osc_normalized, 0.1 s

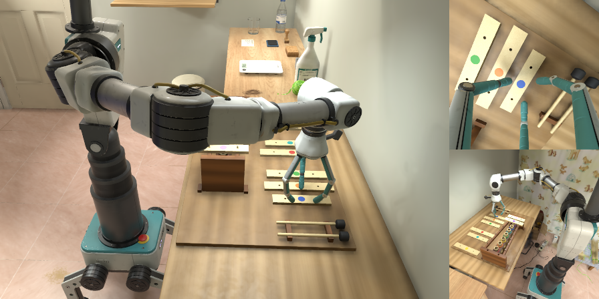R 627 -248 46, 0 0 -100, -1 -100 0, 57, tips 0 -35 200, 30 17 200, -30 17 200. Base. Camera 433 -977 699, -2 82 -57, 100 3 0

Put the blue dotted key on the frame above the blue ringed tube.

[0.000, 0.001, -0.017, 0.000, 0.000, 0.000, 0.35, 0.000, 0.000, 0.000, 0.000, 0.000, 0.000, 0.000, 0.000, 0.000, 0.000, 0.000, 0.000]
